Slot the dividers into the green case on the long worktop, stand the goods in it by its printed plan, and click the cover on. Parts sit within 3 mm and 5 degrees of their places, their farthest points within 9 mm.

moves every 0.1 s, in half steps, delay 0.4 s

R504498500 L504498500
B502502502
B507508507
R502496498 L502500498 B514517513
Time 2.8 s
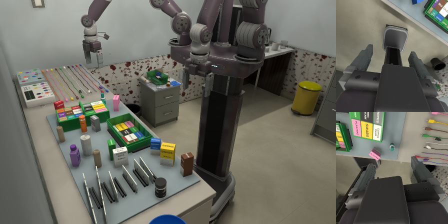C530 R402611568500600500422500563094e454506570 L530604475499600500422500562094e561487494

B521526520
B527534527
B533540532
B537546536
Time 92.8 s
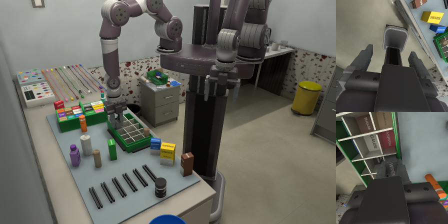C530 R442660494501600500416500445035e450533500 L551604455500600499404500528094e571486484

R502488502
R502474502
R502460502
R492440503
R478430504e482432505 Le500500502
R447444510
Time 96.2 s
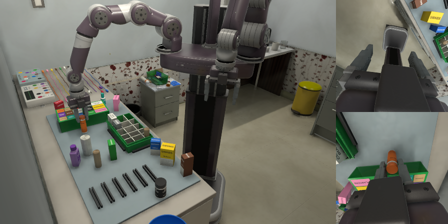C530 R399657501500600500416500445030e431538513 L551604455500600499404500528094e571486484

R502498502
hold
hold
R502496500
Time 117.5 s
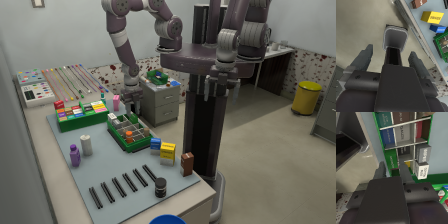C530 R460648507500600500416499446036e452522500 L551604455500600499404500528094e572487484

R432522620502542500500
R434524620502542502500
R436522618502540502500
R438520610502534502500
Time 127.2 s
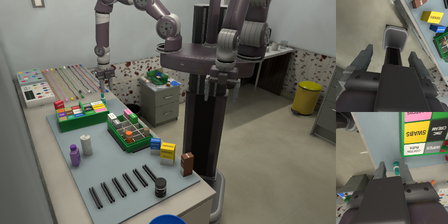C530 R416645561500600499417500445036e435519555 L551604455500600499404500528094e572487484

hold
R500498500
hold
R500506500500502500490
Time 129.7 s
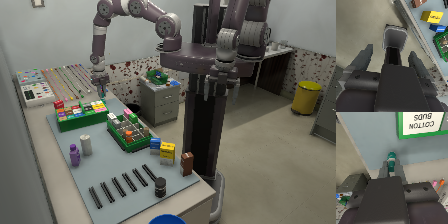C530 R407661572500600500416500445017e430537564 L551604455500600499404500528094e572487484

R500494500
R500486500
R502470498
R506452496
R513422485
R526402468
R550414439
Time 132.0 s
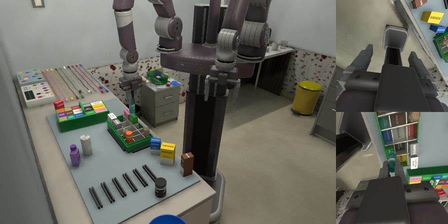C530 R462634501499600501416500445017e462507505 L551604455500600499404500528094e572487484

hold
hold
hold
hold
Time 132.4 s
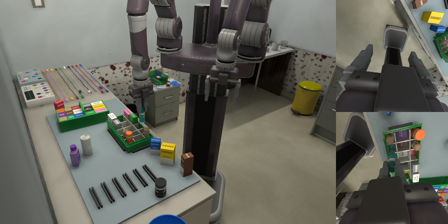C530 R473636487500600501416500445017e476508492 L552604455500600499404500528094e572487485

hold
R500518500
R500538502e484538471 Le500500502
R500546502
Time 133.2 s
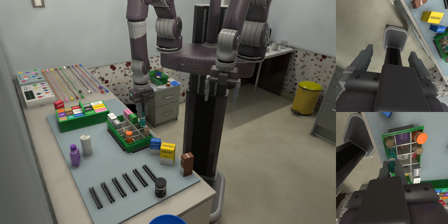C530 R473641486500600500416500445017e475513489 L551604455500600499404500528094e572487485

R502552502
R502548500
R500536500
R502518502
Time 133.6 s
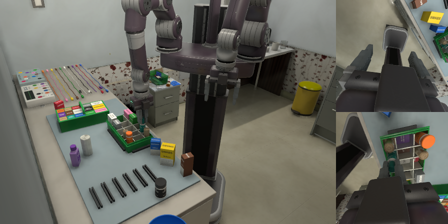C530 R473650486500600500416500445017e473521485 L551604455500600499404500528094e572487485

hold
R502500502
hold
R500500502500500500519
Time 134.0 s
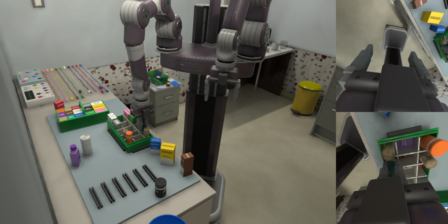C530 R473659486500600500416500445017e472531482 L551604455500600499404500528094e572487485

hold
hold
hold
R502496502
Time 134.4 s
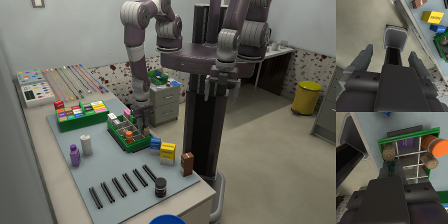C530 R473659486500600500416500445018e472532482 L552604455500600499404500528094e572487485

R502494500
R502488500
R502476500500498500500
R504464500
R509448493500492500500
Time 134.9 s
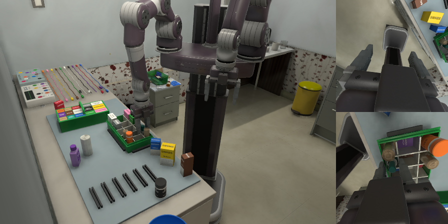C530 R473660486500600500416500445036e472532482 L551604455500600499404500528094e572487485

R513440483500484500500
R522446467500468500500
R531462454500454500500
R538482442500438500500
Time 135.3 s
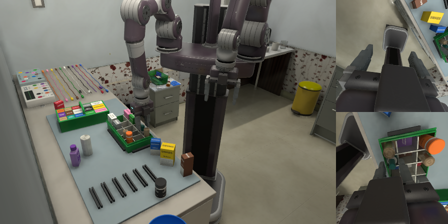C530 R473655486500600500417500444036e472528483 L551604455500600499404500528094e572487485

R542498437502428500500e551506487 Le500500498
R545508433502424500500e550518479
R544514437500430500500e542520471
R538514450498448500500e528520472
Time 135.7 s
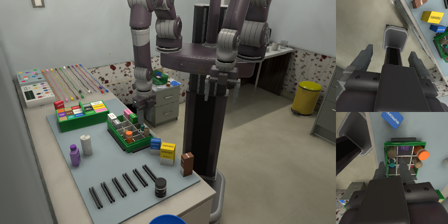C530 R477645480500600500430500428036e480517483 L551604455500600499404500528094e572487485

R527510464498466500500e521514483
R513504481498484498500e511508493
Re502502498
R500500502500500500500
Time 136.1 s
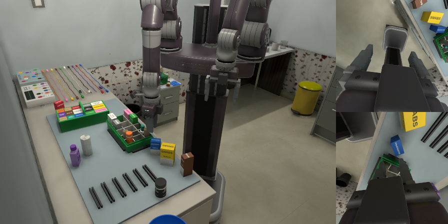C530 R486646465500600501475501403036e490520479 L551604455500600499404500528094e572486484

hold
hold
R502498502
R502500502
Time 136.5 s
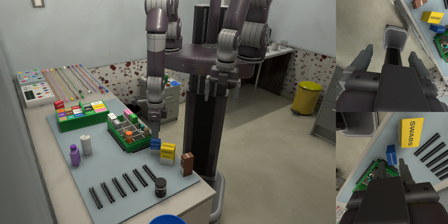C530 R489648460500600500490500400036e493522477 L552604455500600499404500528094e572487485

R500510502
R500526502
R500544502
R500554502498502500500
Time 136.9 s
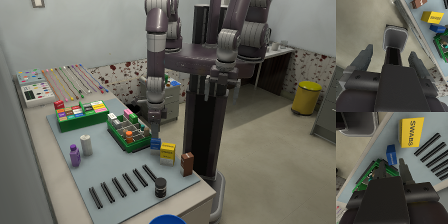C530 R489648460500600501490500400036e493522476 L552604455500600499404500528094e572487485

R500548502
R502532502
R502514502
R500502504500500500500
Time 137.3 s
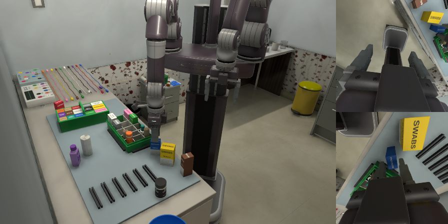C530 R489655460500600501490501400036e492527475 L552604455500600499404500528094e572487485

R500498502
hold
hold
hold
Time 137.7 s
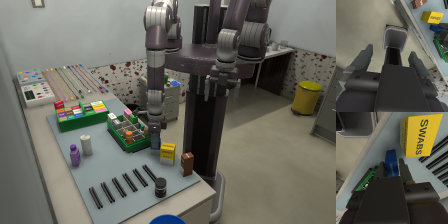C530 R489661461500600500490500401036e492534473 L551604455500600499404500528094e572487485

R500498500
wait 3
R500498502500500500497
hold
R500498502500500500497
hold
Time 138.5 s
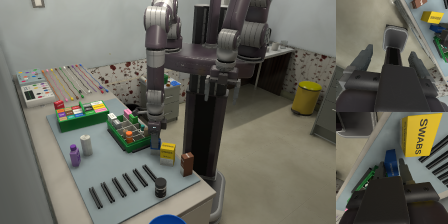C530 R489661460500600500489500401036e492534472 L552604455500600499404500528094e572487485

R500500502500500500497
hold
R500500500500500500497
hold
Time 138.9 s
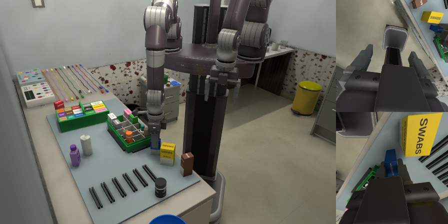C530 R489661460500600500489500401030e492534472 L552604455500600499404500528094e572487485

hold
hold
R502498502
R502494502
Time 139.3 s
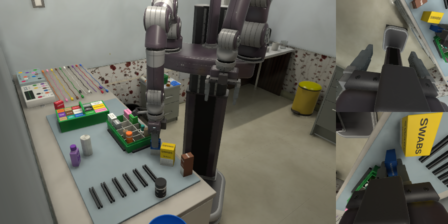C530 R489661460500600500490500401026e492534472 L552604455500600499404500528094e572487485

R500482502
R500468502
R500444504
R500416506
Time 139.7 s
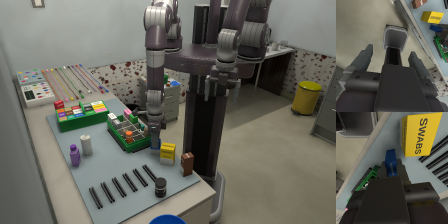C530 R489661460500600501489501401026e492534472 L552604455500600499404500528094e572487485

R493406516500508500500
R482412531500516500500
R468432550500530500500
R457456567502548500500
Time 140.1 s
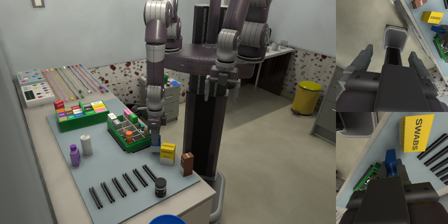C530 R489654460500600500490500401026e492528474 L551604455500600499404500528094e572487485

R450480579502562500500
R446494582502568500500
R446502584502568500500
R446506586502568500500e444504552 Le500500498
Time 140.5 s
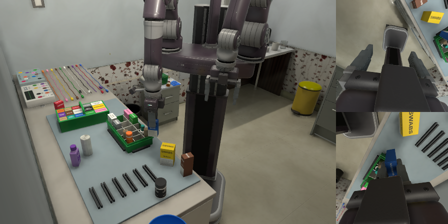C530 R485637466500600499478499402026e490511483 L552604455500600500404500528094e572487485

R452506579500556500500e447504544
R464504560500538500500e452502527 Le496496496
R479502537500520500500e467502512
R491502515502510500500e488502505
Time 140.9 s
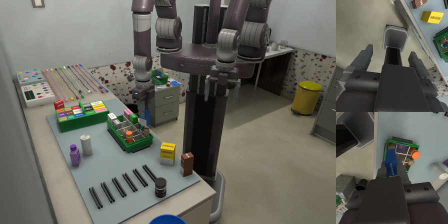C530 R475635482500600500438500422026e480508491 L551604455500600499404500528094e572487485

Re500500500
hold
hold
hold
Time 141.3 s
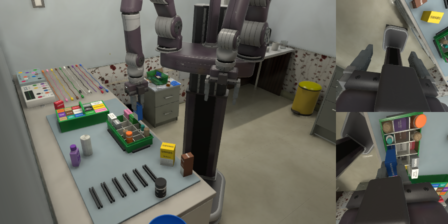C530 R467636495500600500418500443026e470508498 L551604455500600499404500528094e571486484

hold
R502512502 Le505506508
R502526502500500502500
R504538504
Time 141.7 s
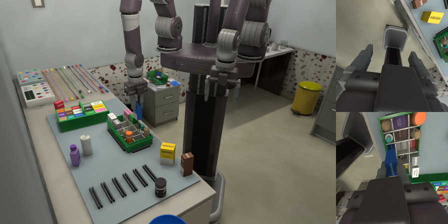C530 R467636495500600501417501445026e470508498 L551604455500600499404500528094e571486484

R502540502
R502538502
R502530502
R502522502
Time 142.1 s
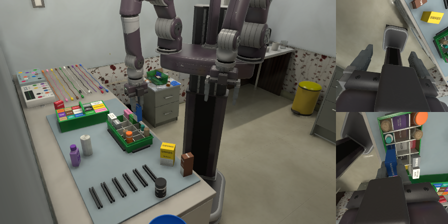C530 R467639495500600501417500445026e469511497 L551604455500600499404500528094e572487485

R502518502
R502510502
hold
hold
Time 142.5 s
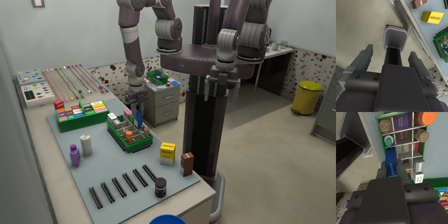C530 R467647495500600501417500445026e467519494 L551604455500600499404500528094e572487485

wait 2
R502510502
R502524502
R502536502
R502540500
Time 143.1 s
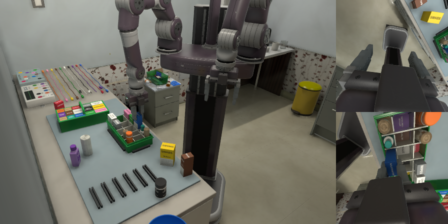C530 R467649495499600501417500445026e466522493 L551604455500600499404500528094e572487485

R502534502
R502524502
R502510502
hold
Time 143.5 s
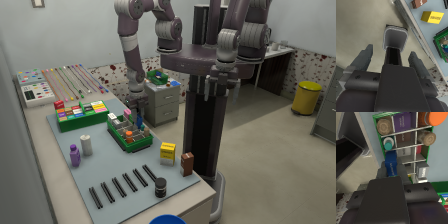C530 R467654496500600501417500445026e465527491 L551604455500600499404500528094e572487485

hold
hold
R502500500500500500510
hold
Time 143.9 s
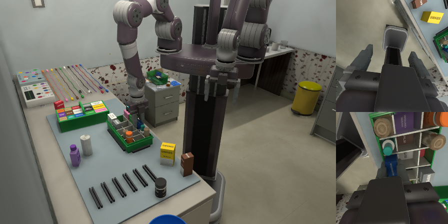C530 R467660496500600501417500445026e464532490 L551604455500600499404500528094e572487485

hold
hold
R502496502
R502492502
R500482502
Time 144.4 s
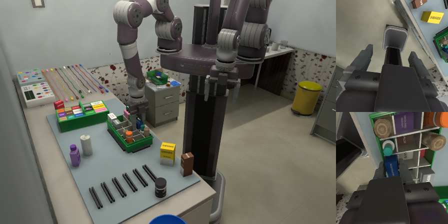C530 R467660495500600501417500445036e464532490 L551604455500600499404500528094e572487485

R500468502
R498444500
R494416494500502500500
R483412483500504500500
R470430472500508498500
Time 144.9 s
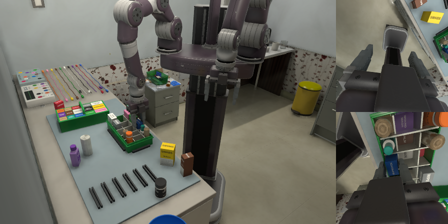C530 R467658496500600501417500445036e464531490 L551604455500600499404500528094e572487485

R460450463500510498500
R460470463500510500500
R468488472500508500500
R476498476500506500500
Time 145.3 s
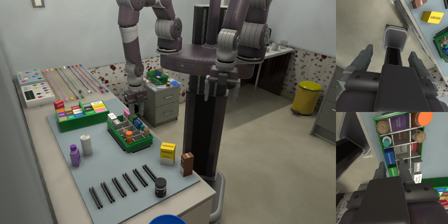C530 R465644494499600500416500446036e467516495 L551604455500600499404500528094e572487485

R477498478500506500500
R477498480498506500500
R477500480498506502500
R477500480500506502500
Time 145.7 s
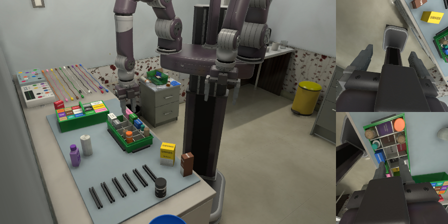C530 R457637487500600500412500452036e466510497 L551604455500600499404500528094e572487485

R462502467500510502500
R438506444498518502500
R417508424496526502500
R408510415496528504500
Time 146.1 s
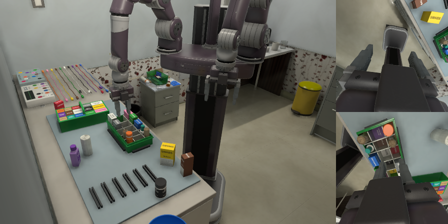C530 R452637482500600500410500455036e464512496 L551604455500600499404500528094e572487485

R406510415494528504500
R408510415494526502500
R409508418492524497500
R413508420492522495500
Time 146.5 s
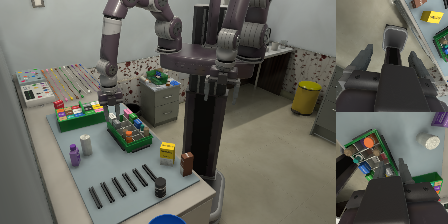C530 R440639471499600499406499466036e459517493 L551604455500600499404500528094e572487485

R425508429494518498500
R447506448496512500500
R470502470
R489498487
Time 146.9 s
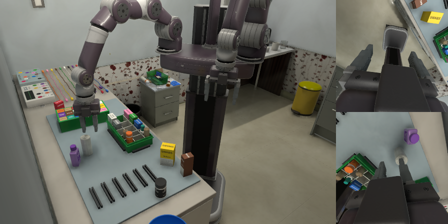C530 R420641454499600496401499485036e452530488 L551604455500600499404500528094e572487485

R498496498e492494493 Le498502500
hold
hold
hold
